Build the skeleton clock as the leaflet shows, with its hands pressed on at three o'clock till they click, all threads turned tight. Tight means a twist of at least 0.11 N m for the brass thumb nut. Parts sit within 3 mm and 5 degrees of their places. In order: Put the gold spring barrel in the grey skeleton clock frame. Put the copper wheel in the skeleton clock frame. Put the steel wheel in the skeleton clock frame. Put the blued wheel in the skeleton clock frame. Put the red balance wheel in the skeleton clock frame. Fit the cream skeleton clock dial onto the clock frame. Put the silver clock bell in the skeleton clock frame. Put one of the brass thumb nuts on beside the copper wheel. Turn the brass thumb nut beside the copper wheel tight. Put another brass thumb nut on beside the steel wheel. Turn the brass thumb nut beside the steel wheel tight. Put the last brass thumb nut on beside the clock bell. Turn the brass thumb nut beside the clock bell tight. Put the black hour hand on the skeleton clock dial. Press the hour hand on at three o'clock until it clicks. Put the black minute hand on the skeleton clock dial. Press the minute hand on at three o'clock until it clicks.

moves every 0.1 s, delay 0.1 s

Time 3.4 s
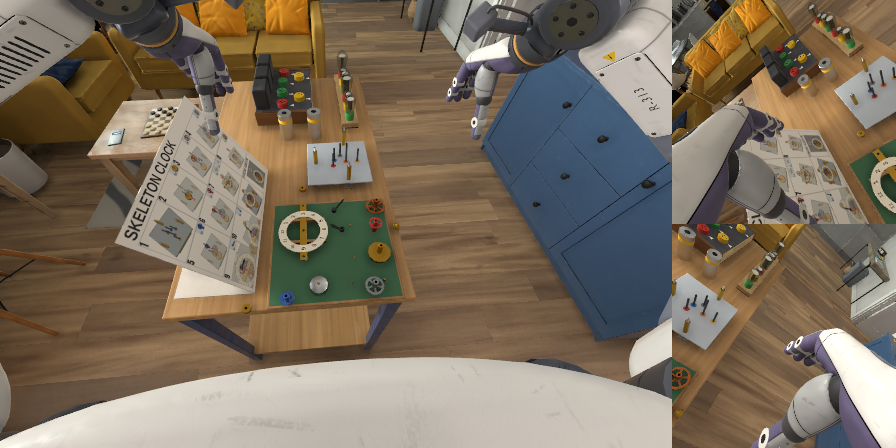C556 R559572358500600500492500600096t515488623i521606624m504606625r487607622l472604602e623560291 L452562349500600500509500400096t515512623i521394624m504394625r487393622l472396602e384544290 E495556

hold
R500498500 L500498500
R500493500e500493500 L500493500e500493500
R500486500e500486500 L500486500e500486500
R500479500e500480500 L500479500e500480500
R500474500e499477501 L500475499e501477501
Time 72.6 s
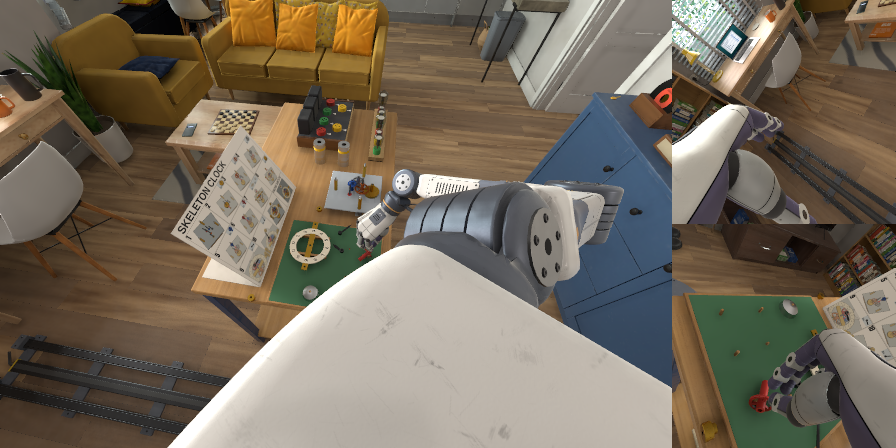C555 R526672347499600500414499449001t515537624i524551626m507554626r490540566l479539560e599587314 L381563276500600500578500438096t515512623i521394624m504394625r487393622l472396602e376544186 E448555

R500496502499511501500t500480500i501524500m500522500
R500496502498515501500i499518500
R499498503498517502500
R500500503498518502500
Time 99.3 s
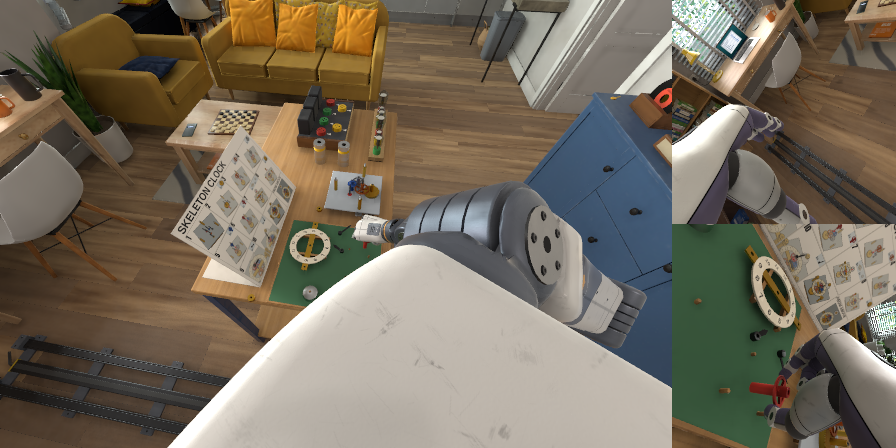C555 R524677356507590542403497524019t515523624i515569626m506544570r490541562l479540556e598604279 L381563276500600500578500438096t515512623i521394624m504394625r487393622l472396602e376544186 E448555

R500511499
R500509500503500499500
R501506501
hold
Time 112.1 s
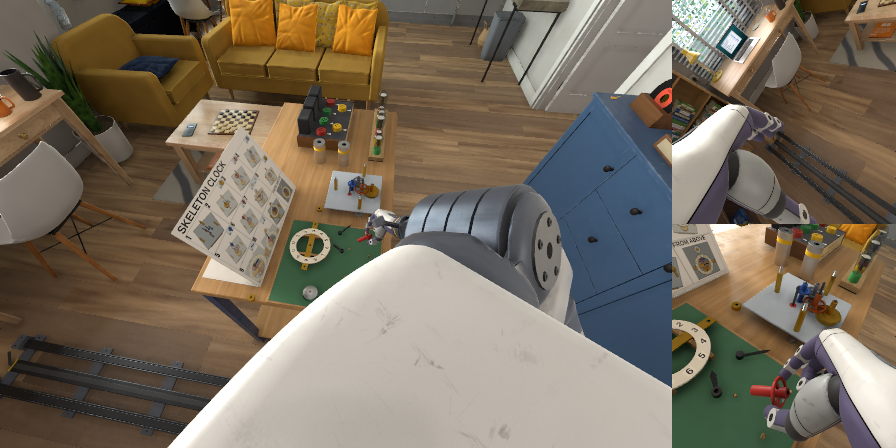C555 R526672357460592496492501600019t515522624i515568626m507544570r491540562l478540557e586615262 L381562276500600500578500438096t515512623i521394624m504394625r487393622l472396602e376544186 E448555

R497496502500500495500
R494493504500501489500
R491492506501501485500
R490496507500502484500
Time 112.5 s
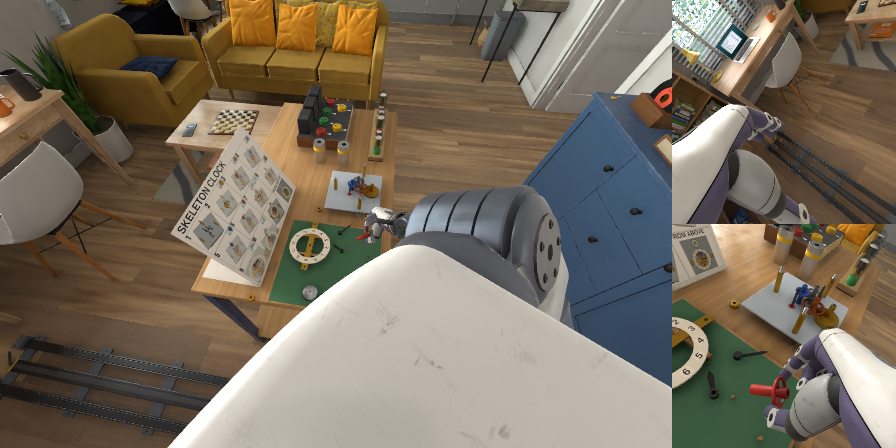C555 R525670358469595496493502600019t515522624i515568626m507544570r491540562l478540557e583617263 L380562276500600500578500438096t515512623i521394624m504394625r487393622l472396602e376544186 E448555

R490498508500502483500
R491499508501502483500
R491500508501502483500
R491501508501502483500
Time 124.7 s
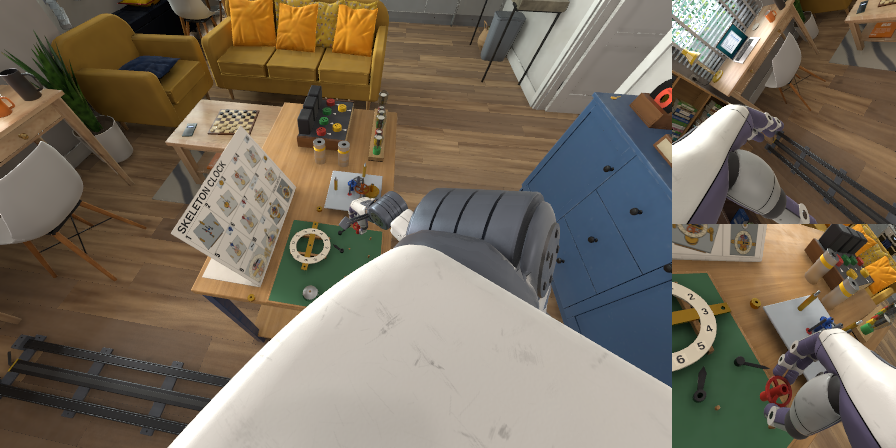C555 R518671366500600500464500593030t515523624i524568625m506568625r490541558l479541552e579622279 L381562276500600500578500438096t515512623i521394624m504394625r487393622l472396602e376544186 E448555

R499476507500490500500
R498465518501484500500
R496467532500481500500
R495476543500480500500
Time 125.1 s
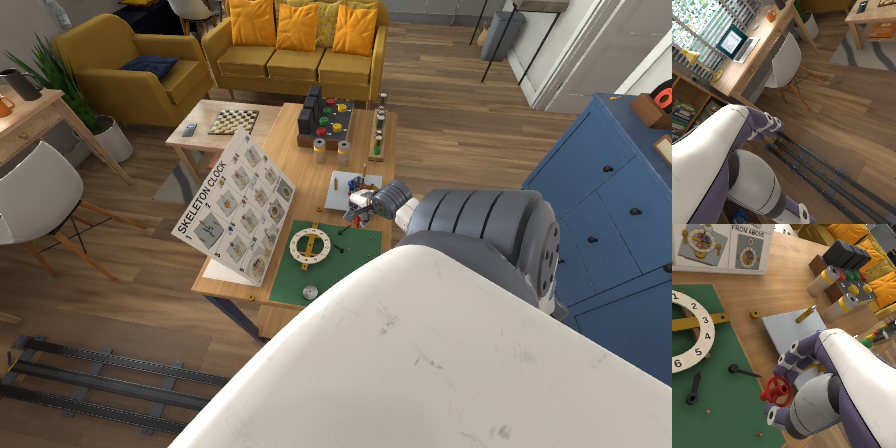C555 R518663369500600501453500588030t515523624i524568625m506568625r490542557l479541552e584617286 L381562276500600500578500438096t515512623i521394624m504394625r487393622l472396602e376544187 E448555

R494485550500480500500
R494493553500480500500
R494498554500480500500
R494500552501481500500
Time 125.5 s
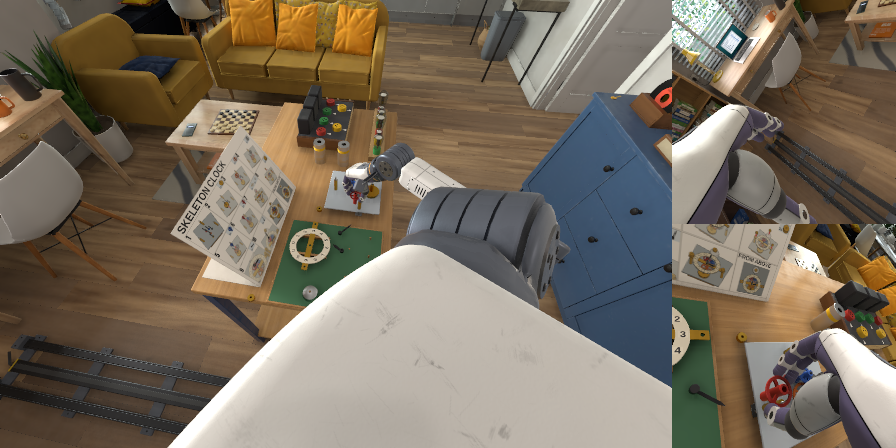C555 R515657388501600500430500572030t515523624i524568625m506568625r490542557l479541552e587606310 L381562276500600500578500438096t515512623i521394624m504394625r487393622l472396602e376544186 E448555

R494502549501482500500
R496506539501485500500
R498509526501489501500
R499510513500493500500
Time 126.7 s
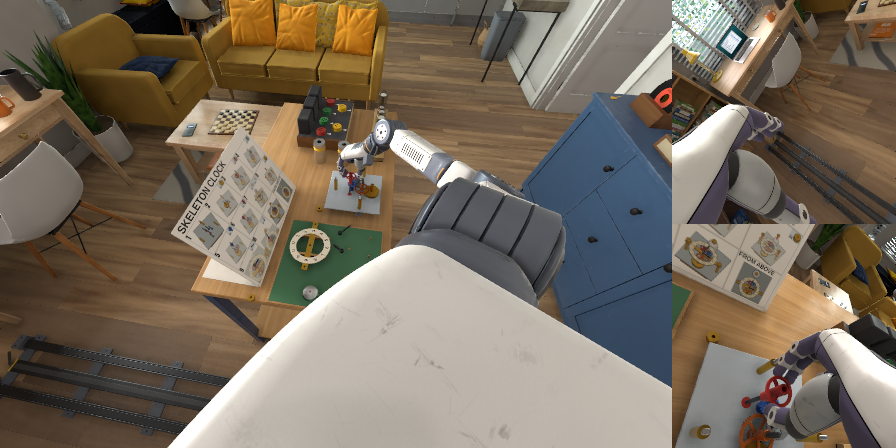C555 R513661411500600501412500547030t515523624i524568625m506568625r490542557l479541552e574601331 L381562276500600500578500438096t515512623i521394624m504394625r487393622l472396602e376544186 E448555

R500504500
R500504500
hold
hold
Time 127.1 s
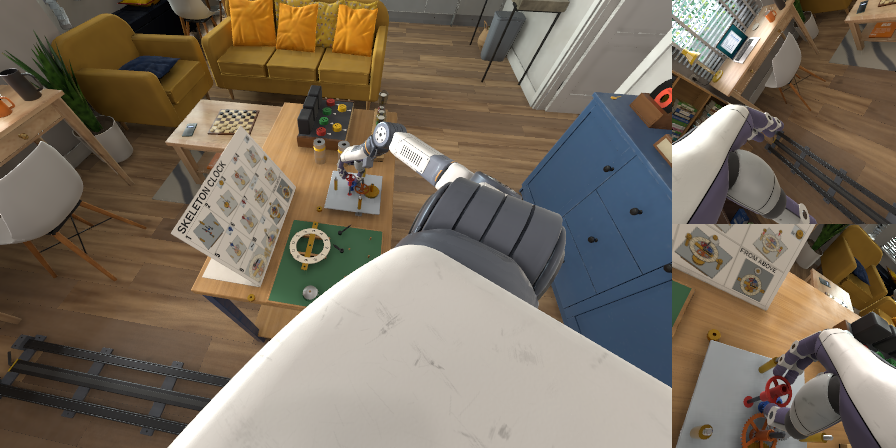C555 R513663411500600501412500547030t515523624i524568625m506568625r490542557l479541552e573601331 L381562276500600500578500438096t515512623i521394624m504394625r487393622l472396602e376544186 E448555

hold
R500510500
R500520500
R500525499
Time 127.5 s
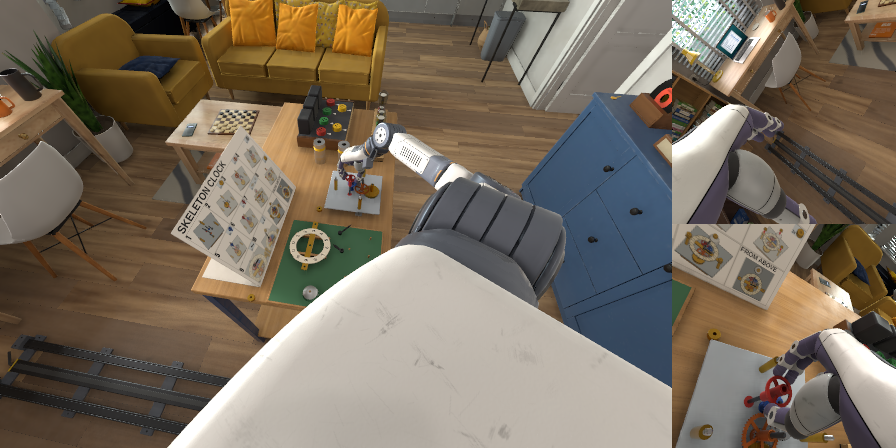C555 R513664411500600501412500547030t515523624i524568625m506568625r490542557l479541552e573602331 L381562276500600500578500438096t515512623i521394624m504394625r487393622l472396602e376544186 E448555

R500521500
R500517500
R500512500
R500507499
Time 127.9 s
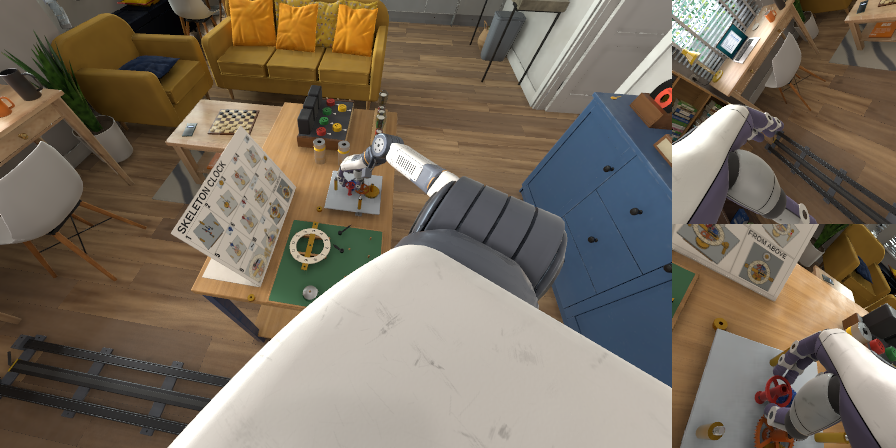C555 R513673411500600501412500547030t515524624i524568625m506568625r490542557l479541552e569606330 L381562276500600500578500438096t515512623i521394624m504394625r487393622l472396602e376544186 E448555

hold
hold
R500500500t500506499i500497499m500497499
Rt500502500i500499500m500499500
Rt500499500i500501500m500501500
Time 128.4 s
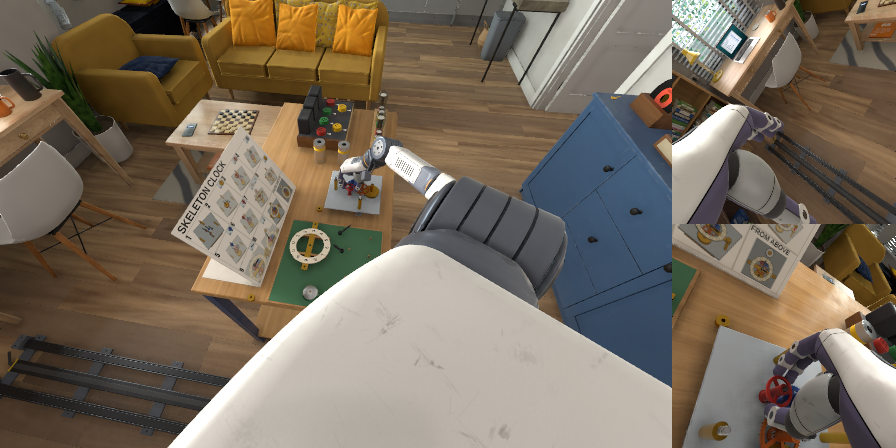C555 R513675411500600501412500547030t515523624i524568625m506568625r490542557l479541552e568607330 L381562276500600500578500438096t515512623i521394624m504394625r487393622l472396602e376544186 E448555

Rt500497500i500503500m500503500
Rt500496500i500505500m500505500
hold
Rm500503500r500498503l500499502
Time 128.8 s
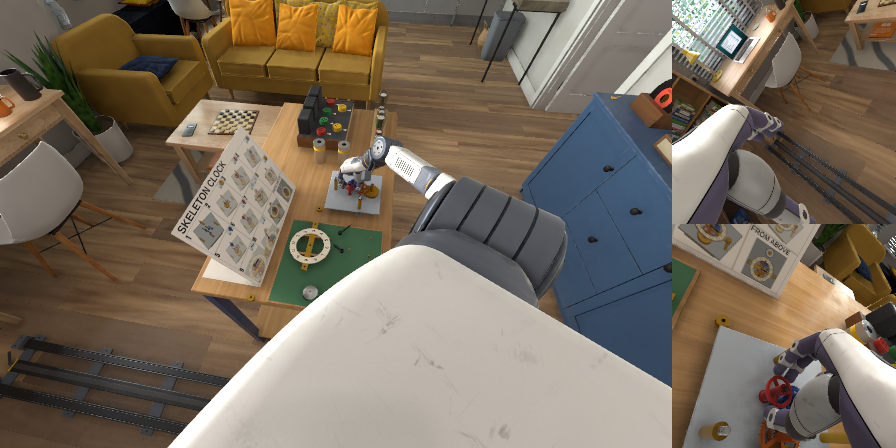C555 R513675411500600501412500547036t515520625i524571625m506571625r490542557l479541552e568606330 L381562276500600500578500438096t515512623i521394624m504394625r487393622l472396602e376544186 E448555

Rr500497503l500499503
Rr500499506
hold
R500497500t500501500l500500502
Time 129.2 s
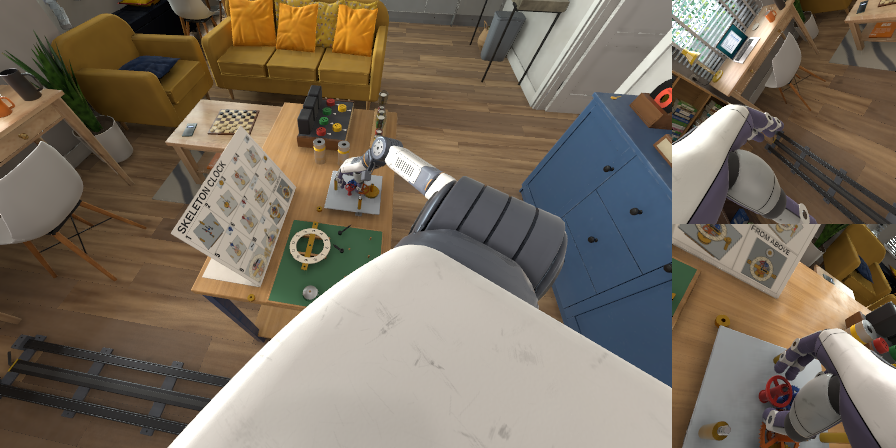C555 R513675411500600501412500547040t515519625i524574625m506574625r490539561l478540555e568606330 L381562276500600500578500438096t515512623i521394624m504394625r487393622l472396602e376544186 E448555

R498487498r500500502
R496478493500499500500r500500502l500500502
R486480477500496500500
R476488461500493500500l500500502
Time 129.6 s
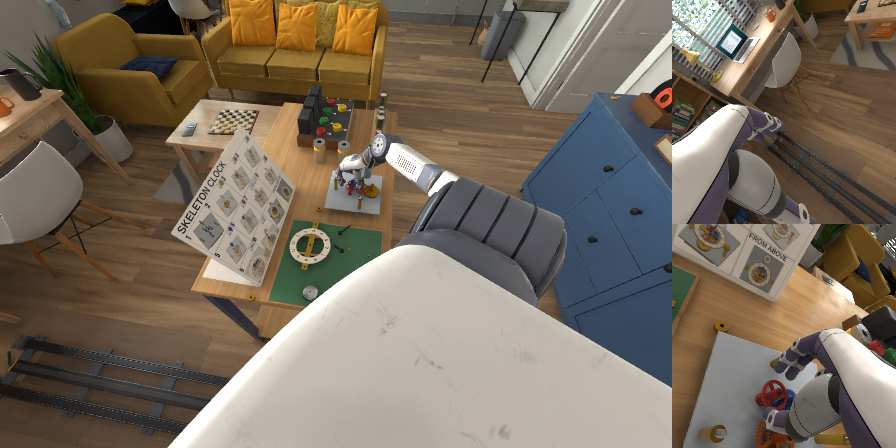C555 R512671410500600501412500547040t515519625i524574625m506574625r490540565l478540557e571605330 L381562276500600500578500438096t515512623i521394624m504394625r487393622l472396602e376544186 E448555

R469494451500492500500
R468497450499492500500l501500501
R468499450499492500500
R468500451499492501500l501499501
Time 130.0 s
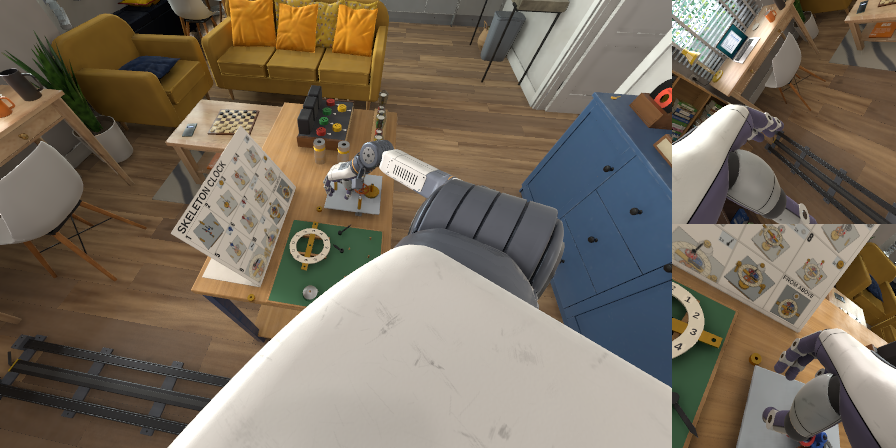C555 R501667392501600501407500538040t515520625i524574625m506574625r490540566l478540559e577605325 L380562276500600500578500438096t515512623i521394624m504394625r487393622l472396602e376544186 E448555

R468503450499492501500
R468505451499492500500
R470512452499492500500
R472518455500492500500e488518486
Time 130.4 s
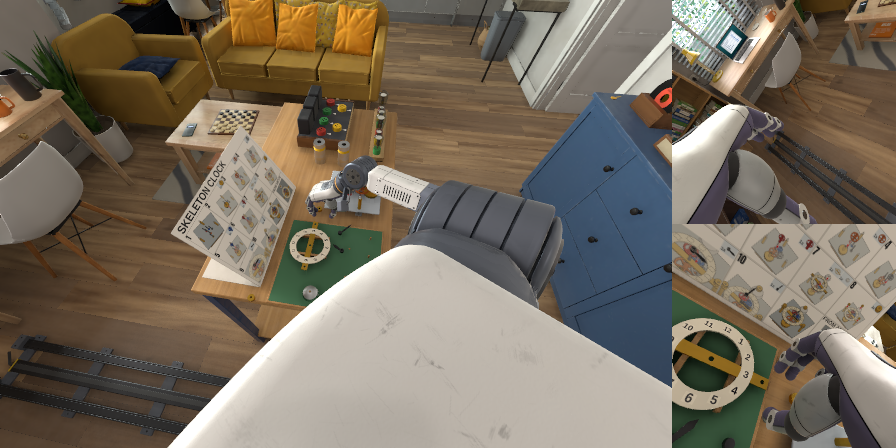C555 R488668372500600501404500527040t515520625i524574625m506574625r490540566l479539560e577608320 L381562276500600500578500438096t515512623i521394624m504394625r487393622l472396602e376544186 E448555

R479525467500493500500e487517487
R486526480499494500500e488513491
R494518492e493507497
hold
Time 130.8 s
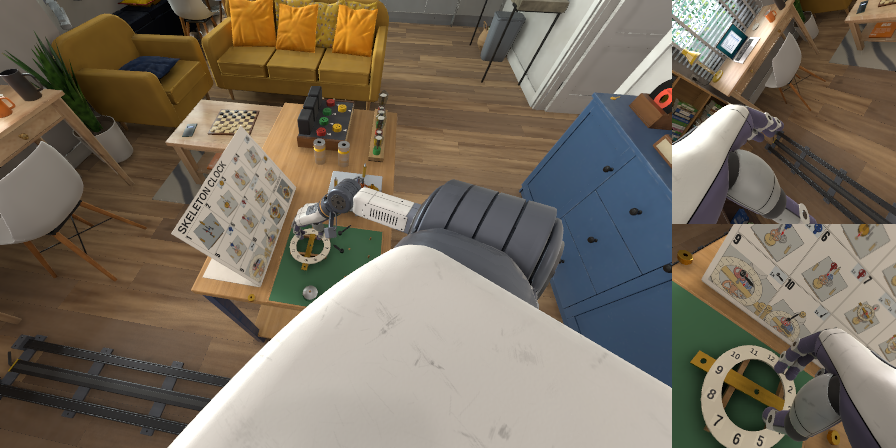C555 R479677358501600500401500517040t515520625i524574625m506574625r490540566l479539560e572615316 L381563276500600500578500438096t515512623i521394624m504394625r487393622l472396602e376544186 E448555

R500501500
hold
hold
R500507499t500506500i500495500m500495500
R500514499
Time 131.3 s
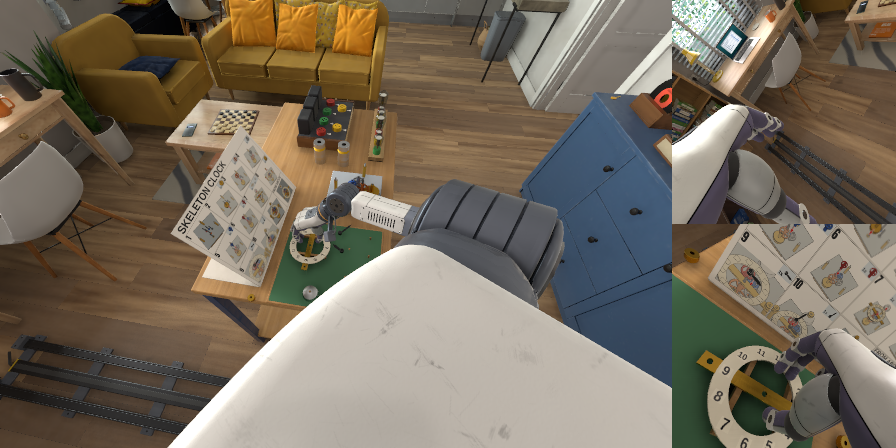C555 R479679358500600500401500516040t515520625i524574625m506574625r490540566l479539560e572615316 L380563276500600500578500438096t515512623i521394624m504394625r487393622l472396602e376544186 E448555

R500517500t500501500i500499500m500499500
R500514501t500505499i499497499m500497499r500500499l500500499
R500511500t500501500i500499500m500499500r500500501l500500499
R501508499t500505499i500497500m500497499r500500499
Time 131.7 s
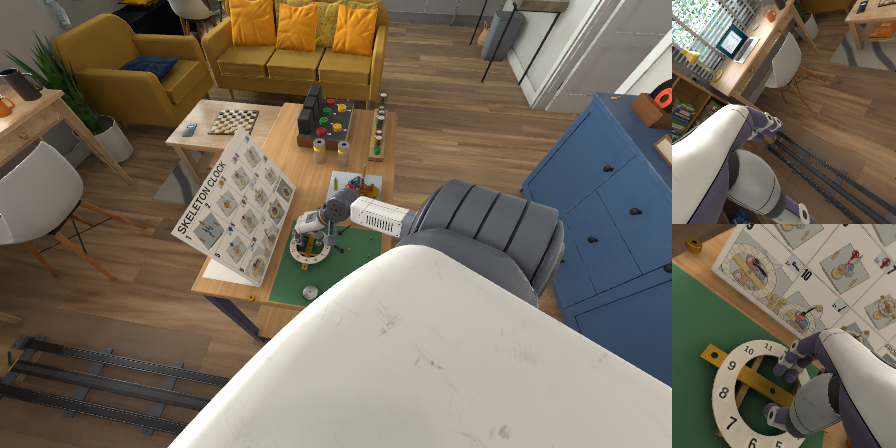C555 R479684358500600500401500516031t515524624i524570625m506570625r490540566l479539560e570617315 L381563276500600500578500438096t515512623i521394624m504394625r487393622l472396602e376544186 E448555

R500505500t500506499i500497500m500497499r500500497l500500498
R500502500t500499500i500500501m501500500r500501500l500500501
Ri500501500m500501501r500500501l500500501
Rr500500502
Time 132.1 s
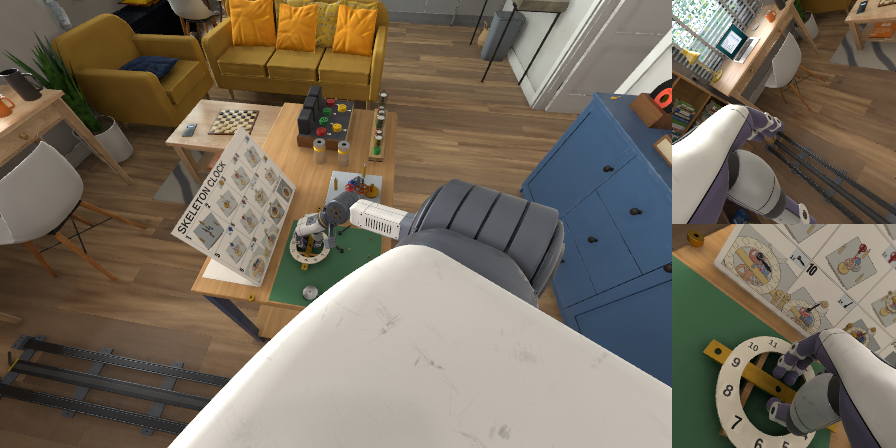C555 R479687357500600500401500516022t515530624i524567625m506567624r490540564l479539558e569618314 L381563276500600500578500438096t515512623i521394624m504394625r487393622l472396602e376544186 E448555

hold
Rt500504500i500495500m500495500
Ri500496500
Rt500504500i500495500m500495500
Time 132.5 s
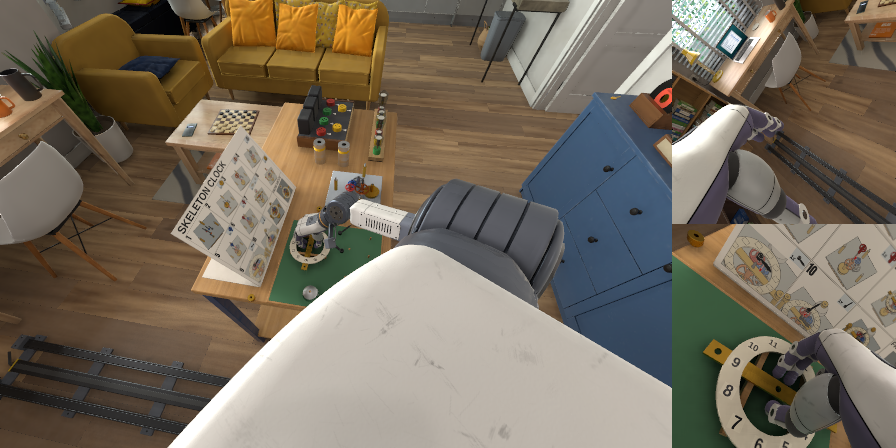C555 R479687357500600500401500516023t515528624i524565625m506566625r490540566l479539559e570618314 L381563276500600500578500438096t515512623i521394624m504394625r487393622l472396602e376544186 E448555

Rt500504500i500495500m500495500
Rm500495500
Rt500499500m500497500
Rt500503499m500499499
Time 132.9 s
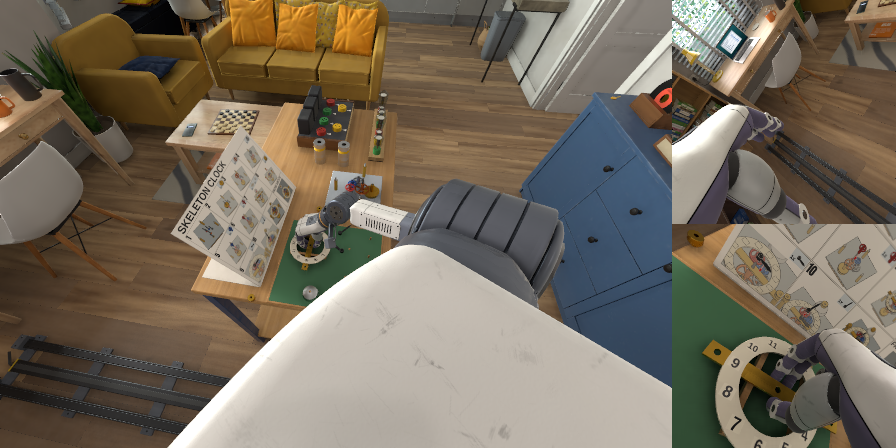C555 R479687357500600500401500516016t515530625i524561626m506561626r490540566l479539559e570618314 L381563276500600500578500438096t515512623i521394624m504394625r487393622l472396602e376544186 E448555

Rt500509498i499497499m500498498r500500497l500500498
R500499500t501510497l501500497
R500498500i499496499m500496499r500500497
R500495500t501508498r500500497l501501497
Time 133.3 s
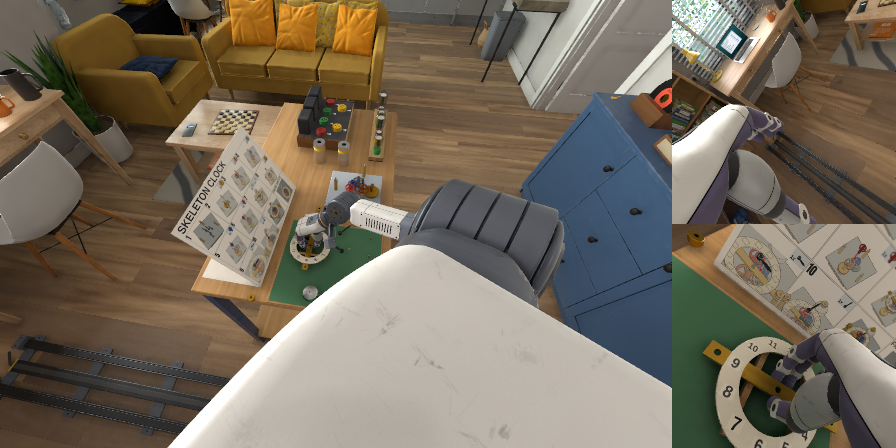C555 R479687357500600500401500516014t515532624i524561626m506561625r490540563l479539557e570618314 L381563276500600500578500438096t515512623i521394624m504394625r487393622l472396602e376544186 E448555

R500492500m500495498r500500497
R500489500r500500497l500500498
R500487500r500500497l500500498
R500485500
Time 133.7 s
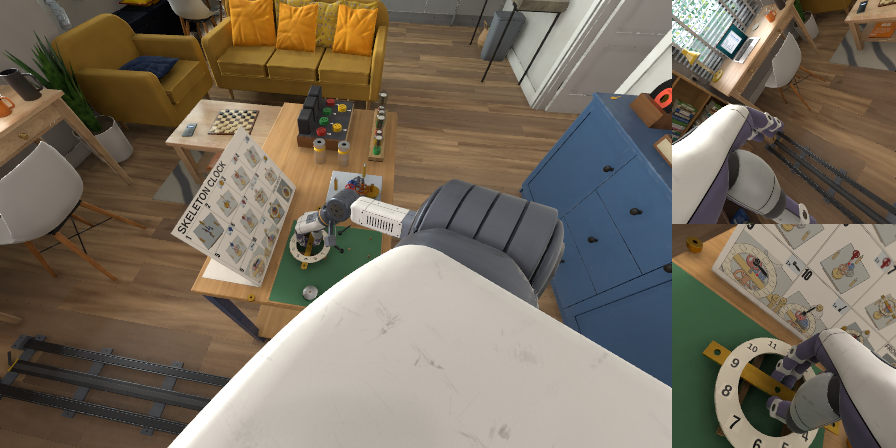C555 R479683357500600500401500517014t516531624i523561626m506560625r490540560l479540554e571617315 L381563276500600500578500438096t515512623i521394624m504394625r487393622l472396602e376544186 E448555

R500483500r500501498l500501498
R500486500
R500493500
Rm500497499r499501499l500501499
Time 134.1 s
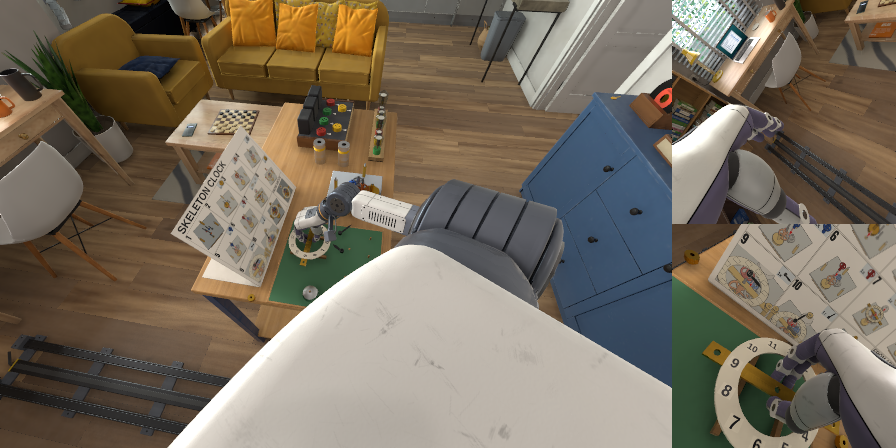C555 R479678357500600500401500517014t516531624i523561626m507560625r491541558l479541552e572615316 L381563276500600500578500438096t515512623i521394624m504394625r487393622l472396602e376544186 E448555

hold
hold
R503483504m499496499r500501499
R508467510
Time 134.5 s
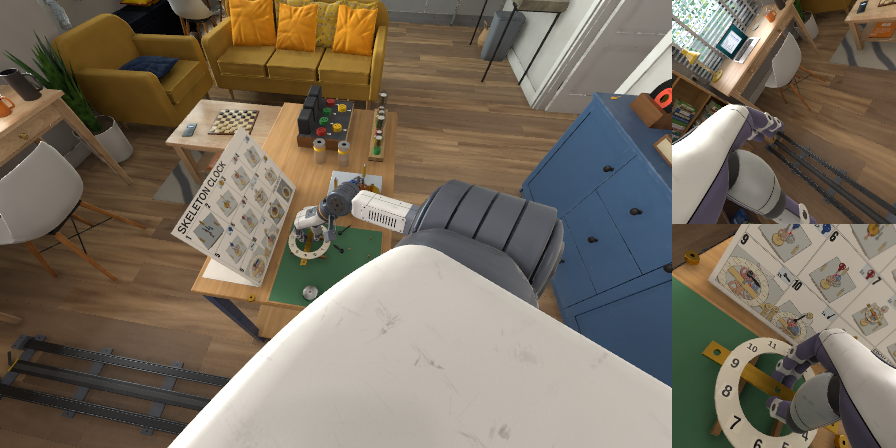C555 R479677357500600500401501516014t516531624i523561626m507561625r490541557l478541551e573615316 L381563276500600500578500438096t515512623i521394624m504394625r487393622l472396602e376544186 E448555

R517461522500499501500e515479514
R526467532499499501500
R532475540
R535483545498500500500
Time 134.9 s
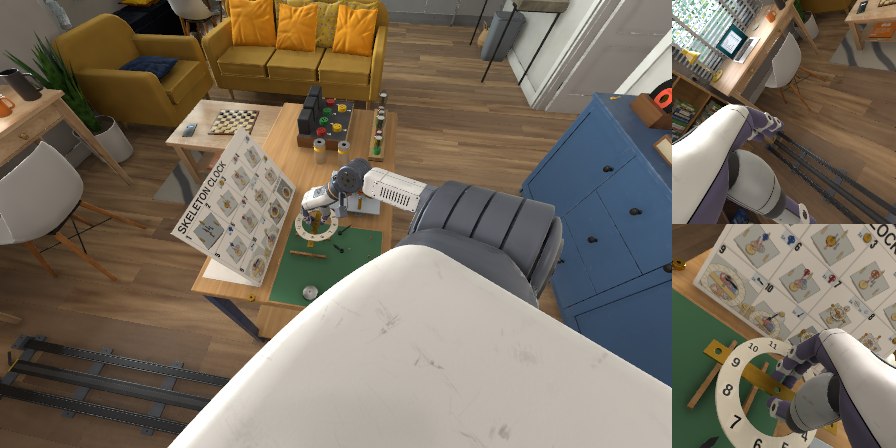C555 R487663367499600499401499516014t516531624i523561626m506560626r490542556l478541551e578607321 L380563276500600500578500438096t515512623i521394624m504394625r487393622l472396602e376544186 E448555

R536491547
R536495546499499500500
R537498546
R537500546499499500500
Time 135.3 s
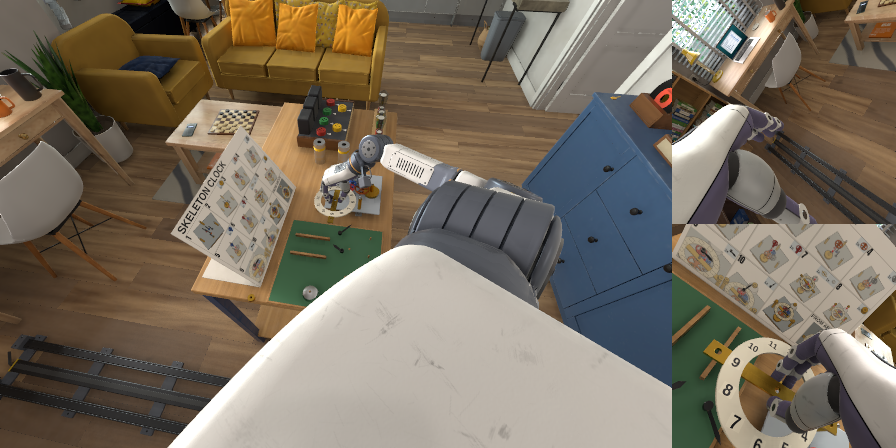C555 R501660386499600497401499515014t516531624i523561626m506560626r490542556l478541551e580600326 L381563276500600500578500438096t515512623i521394624m504394625r487393622l472396602e376544186 E448555

R537501546
R536502546499500500500
R533503543
R529504537500500500500
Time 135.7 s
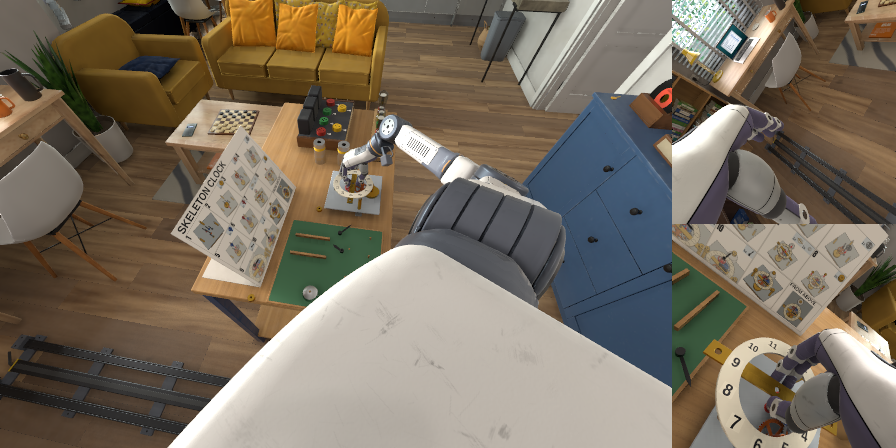C555 R516660404498600496401499515014t516531624i523561626m506560626r490542556l478541551e575598333 L380563276500600500578500438096t515512623i521394624m504394625r487393622l472396602e376544186 E448555

R521507526
R513509516
R506507506500500499500
hold
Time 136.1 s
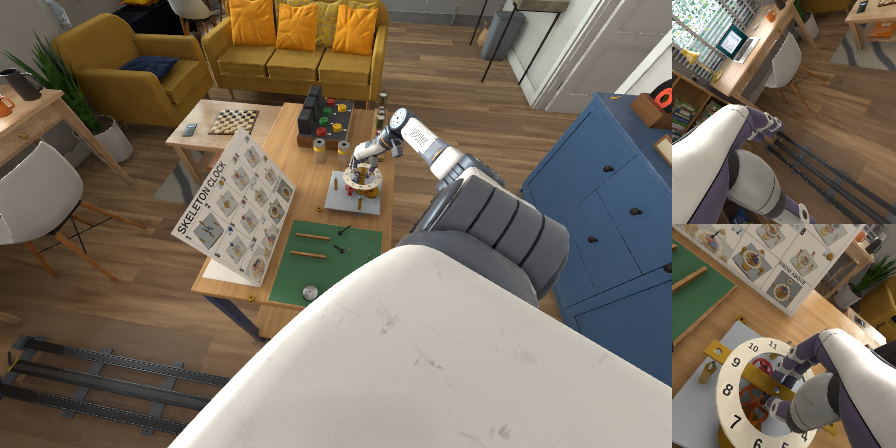C555 R524663414498600495401499514014t516531624i523561626m506560626r490542556l478541551e567597339 L381563276500600500578500438096t515512623i521394624m504394625r487393622l472396602e376544186 E448555

Rt499508498m500496498r500501499
R500500500
hold
hold
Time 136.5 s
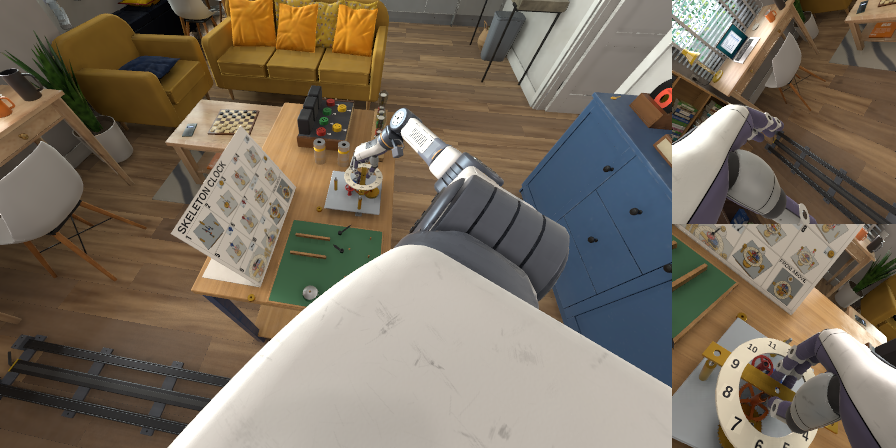C555 R524664414499600496401499514014t515531624i523560626m506561626r490543556l478541551e566597340 L381563276500600500578500438096t515512623i521394624m504394625r487393622l472396602e376544186 E448555

R500502500501499500500
R500505500
R501507500
R500508500
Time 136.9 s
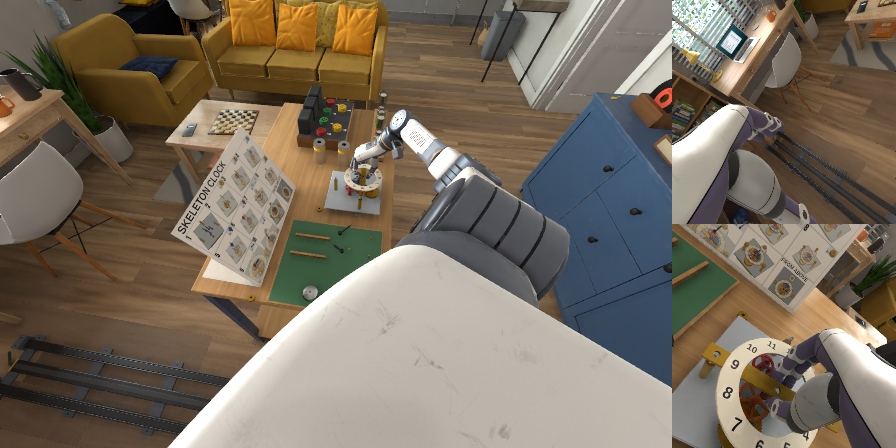C555 R524665414499600496401499513014t514531624i523560626m506561625r490543556l478541551e566598340 L381563276500600500578500438096t515512623i521394624m504394625r487393622l472396602e376544186 E448555

R500506500
R500505500
R500503500
R500503500t501508498
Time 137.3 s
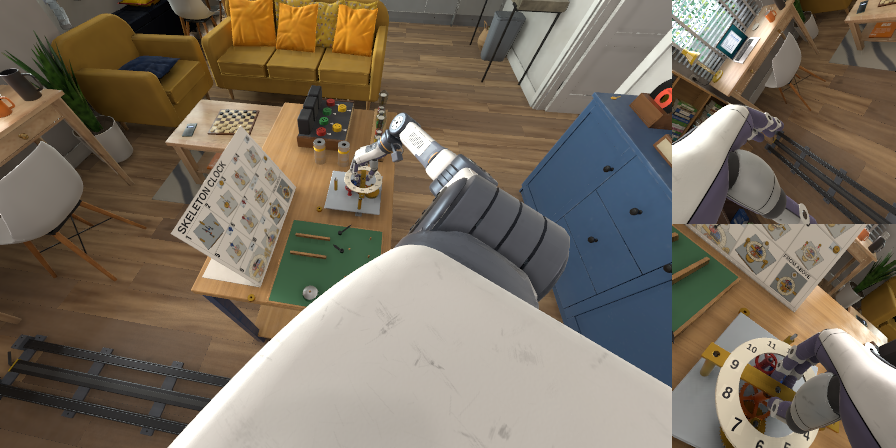C555 R524667414499600496401499513014t514531624i523560626m506560625r490543556l478541551e564598340 L381563276500600500578500438096t515512623i521394624m504394625r487393622l472396602e376544186 E448555

R500503500
hold
hold
Rt501507499i500496499
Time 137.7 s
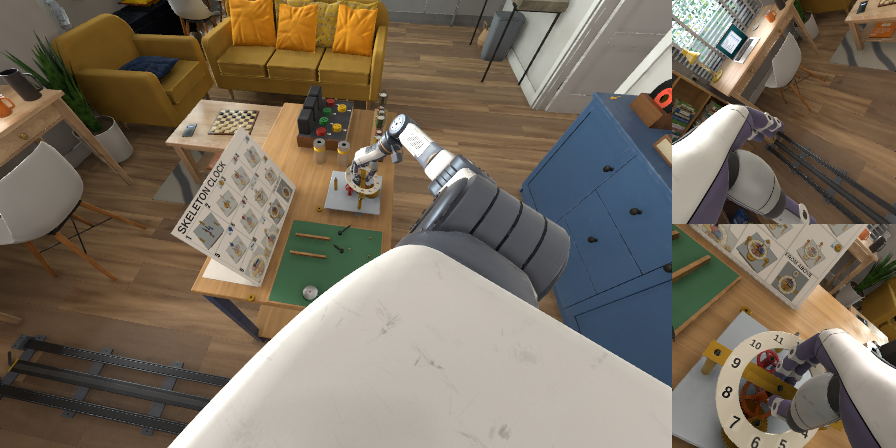C555 R524668414499600496401499513010t515533624i523559625m506558624r490543556l478541551e563599340 L381563276500600500578500438096t515512623i521394624m504394625r487393622l472396602e376544186 E448555

hold
R499498500m500498500
R499496500t501508498i499496499
R499494500i499495499m500497500
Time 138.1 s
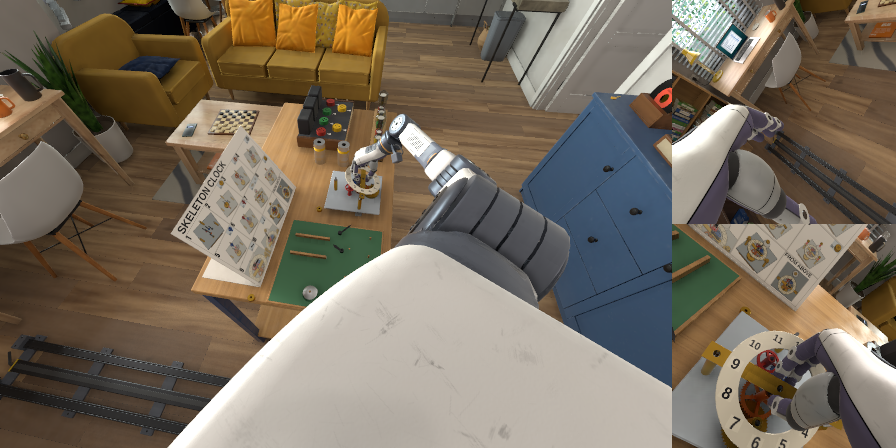C555 R524668414499600496401499513009t515533624i524558625m506557625r490543556l478541551e563599340 L380563276500600500578500438096t515512623i521394624m504394625r487393622l472396602e376544186 E448555

R500494500
R500495500
R500497500t502510498m500497499
hold
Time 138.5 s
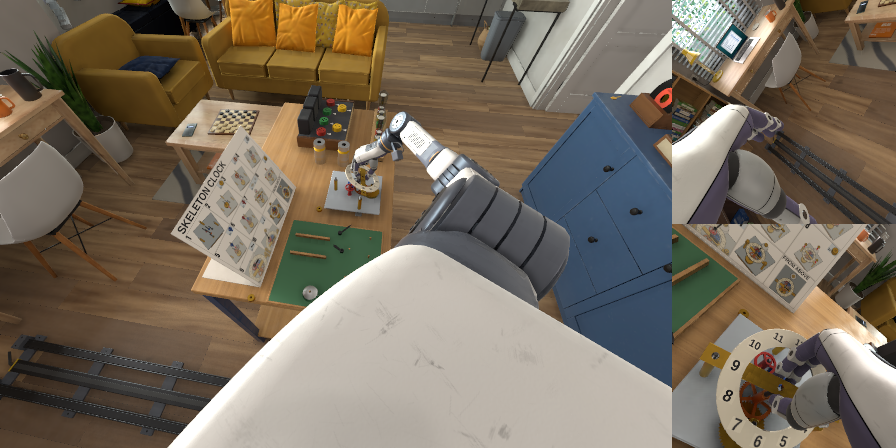C555 R524666414498600496401499513007t515535624i523557625m506556625r490543556l478541551e565598340 L380563276500600500578500438096t515512623i521394624m504394625r487393622l472396602e376544186 E448555

Ri500495498
hold
R500499500
R501497499499502501500
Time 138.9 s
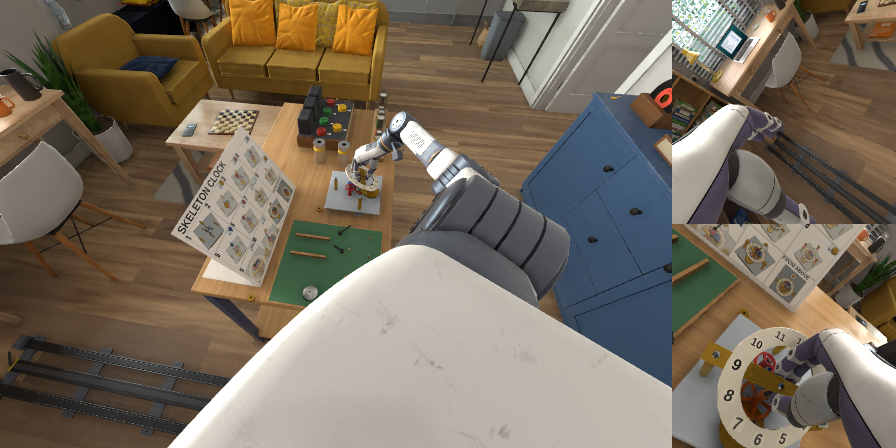C555 R524666414499600496401499513005t515537624i524556625m506556625r490543556l478541551e565598340 L381563276500600500578500438096t515512623i521394624m504394625r487393622l472396602e376544186 E448555

R502496499498504501500
R502500499m500496498
R500505500
R499507500
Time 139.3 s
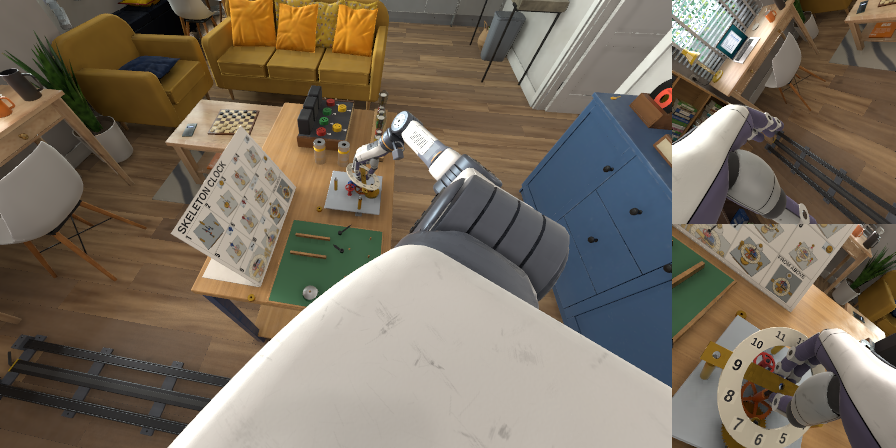C555 R525666414498600495401498517004t515537624i524556625m506555625r490543556l478541551e566598339 L381563276500600500578500438096t515512623i521394624m504394625r487393622l472396602e376544186 E448555

R499505500
R500503500
R501503500
hold
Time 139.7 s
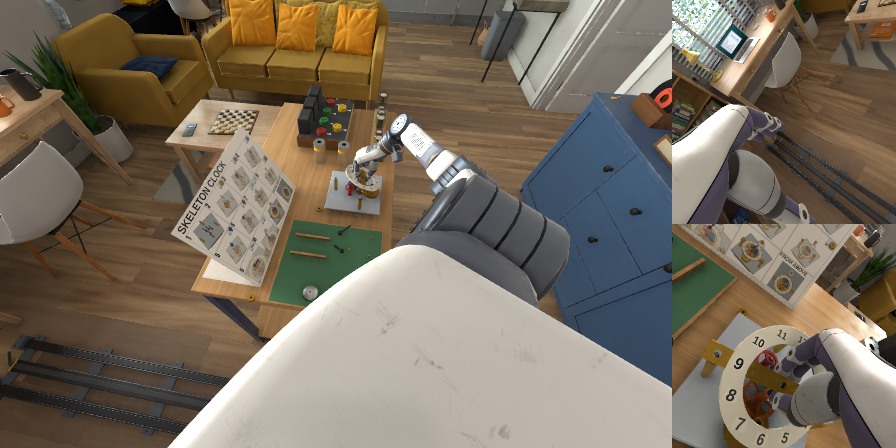C555 R525668414498600495401498517001t516538624i524555624m506554624r490543556l478541551e564599339 L381563276500600500578500438096t515512623i521394624m504394625r487393622l472396602e376544186 E448555

Ri499496499
hold
hold
R500504500
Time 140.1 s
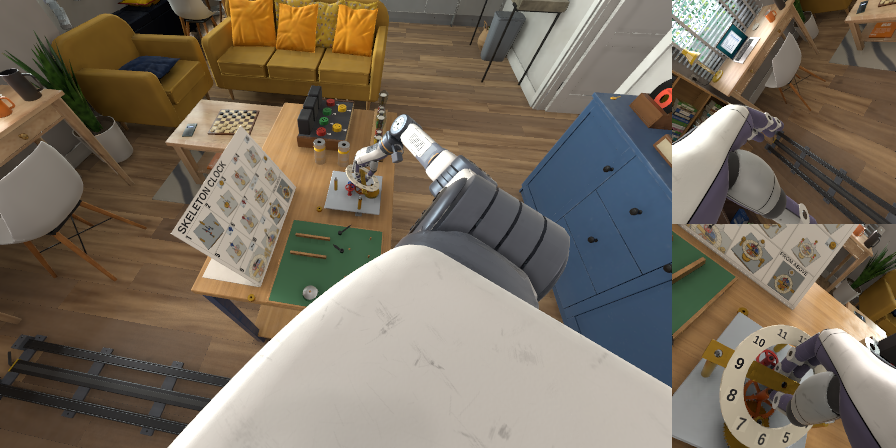C555 R525668414498600495401498517000t516539624i524555625m506553624r490543556l478541551e564599340 L381563276500600500578500438096t515512623i521394624m504394625r487393622l472396602e376544186 E448555

R500507500
R500508500t501505498i499496499m500499500
R499506500m500499500
hold
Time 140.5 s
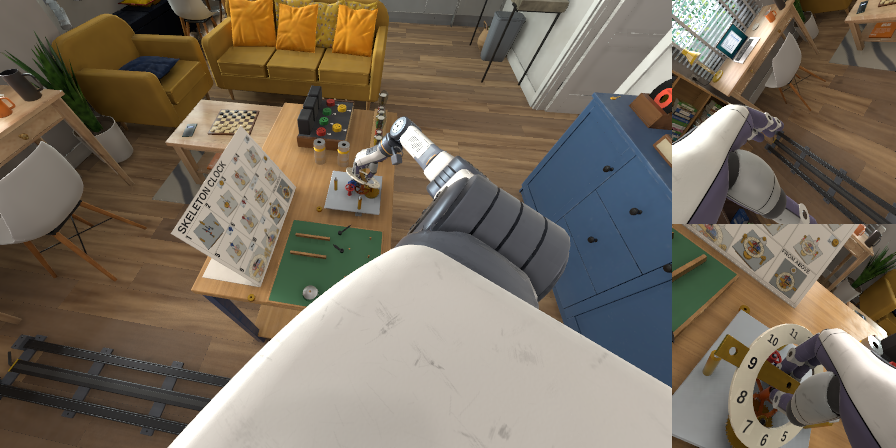C555 R525670414498600495401498517000t516540623i524554625m506552623r490543556l478541551e563599340 L381563276500600500578500438096t515512623i521394624m504394625r487393622l472396602e376544187 E448555

R500503501
Rt500505499
hold
hold
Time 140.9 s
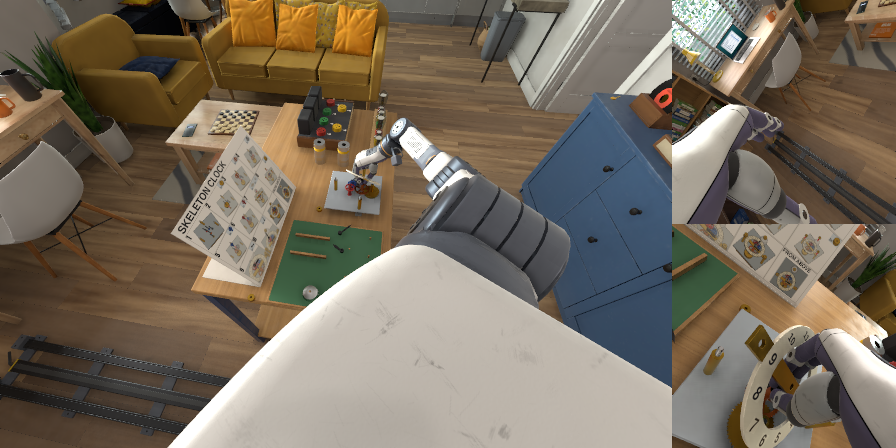C555 R525671414497600495401498517000t515540623i524553624m506552623r490543556l478541551e562600340 L381563276500600500578500438096t515512623i521394624m504394625r487393622l472396602e376544187 E448555

R500500501t500501499i500501500m500502501r500500501
Rt500488501i501512502m500515502r500499504l500499501
R500499500t500474501i501524501m500525502r500498508l501498506
R500499500t500471501i500524501m500528501r500499505l501498507
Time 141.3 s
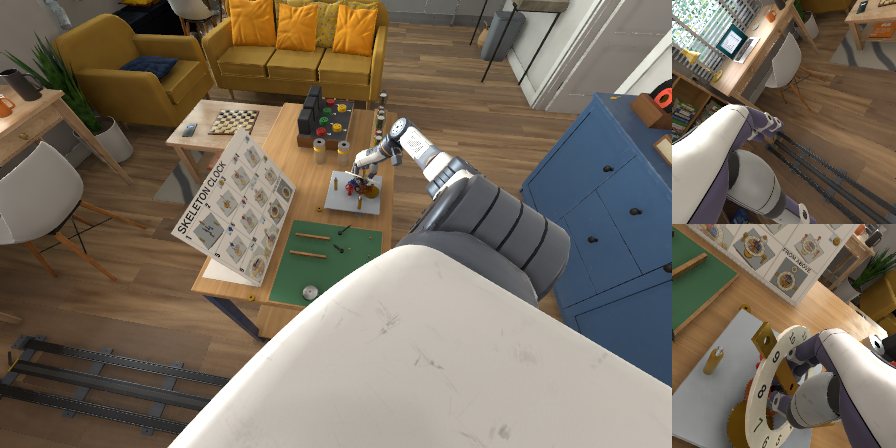C555 R525671414498600495401498517012t515534624i524561626m506561625r490542558l478541552e562600340 L381563276500600500578500438096t515512623i521394624m504394625r487393622l472396602e376544186 E448555

R500498500i500520499
R500497500t500485500i499511499m500513500r500500502l500500503
R499486499t500483500i500509499m500514500
R498475496500501500500t501481499i500508499m500516500r500500502
